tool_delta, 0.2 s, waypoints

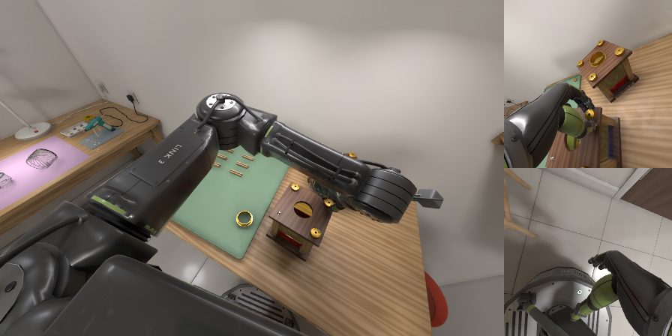R 266 979 -258, -37 77 52, 52 64 -57, 96, tips 15 -12 123, 21 106 124, 4 106 125, -13 107 122, -28 104 102. L 214 408 240, 0 100 0, -8 0 -100, 19, tips 15 -30 124, 24 -63 125, 6 -65 125, -10 -40 66, -21 -39 59. Base. Head 19 48. Camera 1424, 0 74 67, 100 0 0

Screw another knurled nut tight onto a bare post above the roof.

R500500500500500500500i500500500r500500500 L500500500500500507483t502481493i498509497m500508497r500500497l501500497 B500500500
